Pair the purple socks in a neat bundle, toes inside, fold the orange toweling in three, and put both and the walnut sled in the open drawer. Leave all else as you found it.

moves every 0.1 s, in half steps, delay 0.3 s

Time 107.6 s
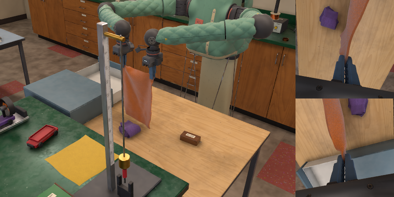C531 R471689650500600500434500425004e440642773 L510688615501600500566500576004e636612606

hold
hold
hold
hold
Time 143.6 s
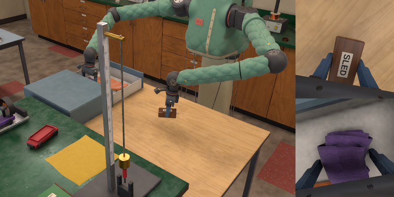C531 R405759735491599488422500563104e445671861 L528746626487599500504500600051e653655601

R537404541 L432476574498464501500e398508517
R540404546500500500500 L433478576500464500500e399512522
R539406548 L432478574501464502500e395508527
R538406547 L433476573501464502500
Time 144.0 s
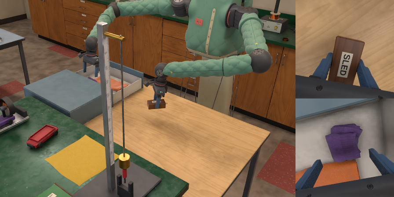C531 R411737742490599488422500563104e447662870 L512741644487599496475501597051e634655603

R538414542 L435476572500466500500
R525442527 L433478576500464500500
L433478573498464501500e399510543
L431480573499464503500e400506548
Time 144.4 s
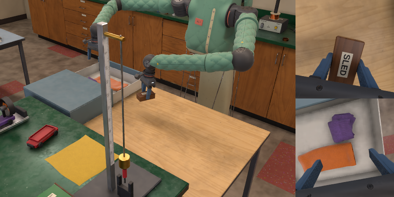C531 R418720751490599488422500563104e452653882 L498737659488599493452500588051e614656609

R502498499 L430482571501466502500e400504552
L430484571500474500500
R506494501 L428482569500482500500
L426486569e411512564
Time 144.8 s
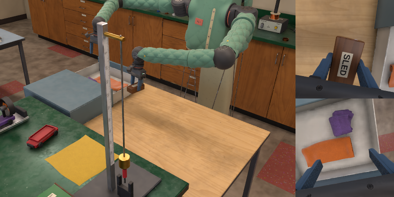C531 R420716753490599488422500563104e452652883 L483734675490599490430500572051e594657618

L423492565499498503500e410510570
L423496561e413510572
L421500562e412512578
L428508555
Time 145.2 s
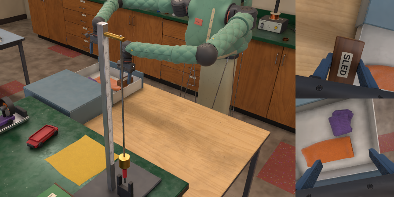C531 R420715753490599488422500563104e453651883 L466731690492599489423501563051e575657631

L441520544
L459544525
L478566507e471544543
L489580495e481552537
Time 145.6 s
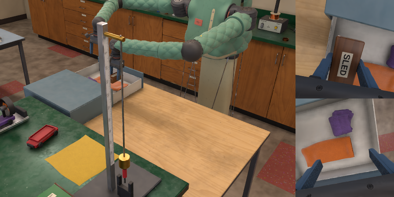C531 R420715753490599488422500563104e452652883 L449733703492599489422500563051e561660645

L495586489e486558533
L498580489e487552530
L497564492e487540528
L498546494
